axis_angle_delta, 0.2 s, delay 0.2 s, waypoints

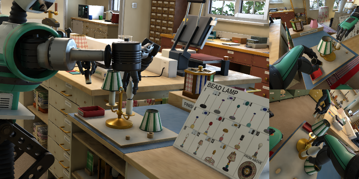R 506 -76 193, 0 -1 -100, 2 100 -1, 40, tips 15 19 124, 24 74 125, 7 75 125, -10 40 66, -22 39 60. L 430 200 222, -10 -56 -82, -98 18 0, 22, tips 15 -29 125, 24 -65 126, 6 -66 125, -10 -42 59, -21 -40 54. Base. Camera -374 -1483 572, 52 82 -22, 85 -53 6

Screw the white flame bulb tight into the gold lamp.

right position: 0.1 0.1 -0.1; rotation: 0.00 0.00 1.00 54.4; gripper: 3.9; thumb: -0.1 0.0 0.0; ring: 0.0 0.0 0.0; little: 0.0 0.0 0.0
left position: -0.1 0.0 0.0; rotation: -0.40 -0.43 -0.81 0.6; gripper: 0.8; thumb: 0.0 -0.5 -0.1; index: 0.0 0.2 -0.1; middle: 0.0 0.3 -0.1; ring: 0.0 0.0 0.0; little: 0.0 -0.1 -0.1
base: 0.0 -0.1 0.0
